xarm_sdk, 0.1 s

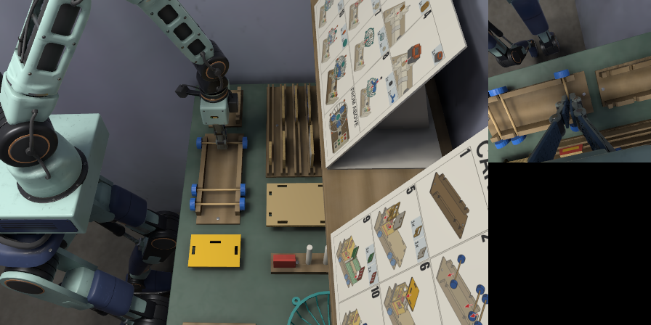R 363 198 27, -1 0 -100, 0 100 0, 3. Base. Camera 515 -562 1024, -8 57 -82, 100 3 -7
arm.set_servo_cartesian([362.9, 198.1, 27.2, -180.0, -0.6, 179.8])
arm.set_gripper_position(20)
base.move(0.0, 0.0, 0.0)

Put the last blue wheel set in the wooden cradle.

arm.set_servo_cartesian([363.0, 198.0, 25.0, -180.1, -0.2, 179.8])
arm.set_gripper_position(0)
base.move(-0.1, -0.2, 0.0)
